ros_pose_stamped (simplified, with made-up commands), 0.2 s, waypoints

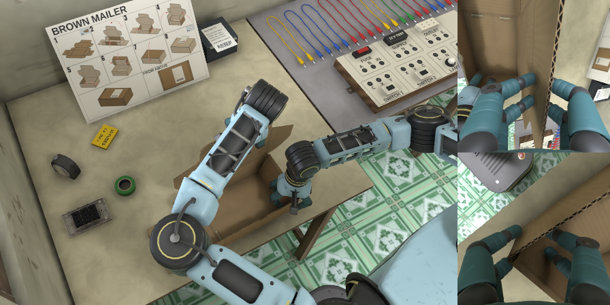R 397 11 43, 0 0 -100, 63 78 0, 26, tips 19 -23 129, 19 19 129, -19 23 129, -19 -20 129. L 527 93 245, 28 -1 -96, 96 0 28, 0, tips 18 9 128, 19 -4 127, -19 -5 127, -19 8 128. Base. Camera 94 435 1098, 42 -30 -86, -53 -85 3
right_pose: {position: {x: 0.3975, y: 0.0109, z: 0.0425}, orientation: {x: 0.334, y: 0.943, z: 0.000, w: 0.001}}
right_gripper: {position: 0.0260}
right_thumb: {thumb_x: 0.0185, thumb_y: -0.0235, thumb_z: 0.1294}
right_index: {index_x: 0.0186, index_y: 0.0187, index_z: 0.1287}
right_middle: {middle_x: -0.0186, middle_y: 0.0230, middle_z: 0.1292}
right_ring: {ring_x: -0.0186, ring_y: -0.0198, ring_z: 0.1288}
left_pose: {position: {x: 0.5271, y: 0.0930, z: 0.2445}, orientation: {x: 0.701, y: 0.699, z: 0.099, w: 0.103}}
left_gripper: {position: 0.0000}
left_thumb: {thumb_x: 0.0184, thumb_y: 0.0093, thumb_z: 0.1277}
left_index: {index_x: 0.0186, index_y: -0.0040, index_z: 0.1268}
left_middle: {middle_x: -0.0186, middle_y: -0.0051, middle_z: 0.1272}
left_ring: {ring_x: -0.0186, ring_y: 0.0079, ring_z: 0.1281}
base: {forward: 0.0000, left: 0.0000, turn_left: 0.000}

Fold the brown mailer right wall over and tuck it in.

right_pose: {position: {x: 0.3970, y: 0.0076, z: 0.0376}, orientation: {x: 0.339, y: 0.941, z: -0.001, w: -0.002}}
right_gripper: {position: 0.0257}
right_thumb: {thumb_x: 0.0184, thumb_y: -0.0238, thumb_z: 0.1294}
right_index: {index_x: 0.0186, index_y: 0.0183, index_z: 0.1284}
right_middle: {middle_x: -0.0186, middle_y: 0.0162, middle_z: 0.1279}
right_ring: {ring_x: -0.0186, ring_y: -0.0167, ring_z: 0.1284}
left_pose: {position: {x: 0.5261, y: 0.0932, z: 0.2383}, orientation: {x: 0.697, y: 0.703, z: 0.099, w: 0.101}}
left_thumb: {thumb_x: 0.0184, thumb_y: 0.0023, thumb_z: 0.1257}
left_index: {index_x: 0.0186, index_y: 0.0060, index_z: 0.1218}
left_middle: {middle_x: -0.0186, middle_y: 0.0069, middle_z: 0.1212}
left_ring: {ring_x: -0.0186, ring_y: -0.0051, ring_z: 0.1221}
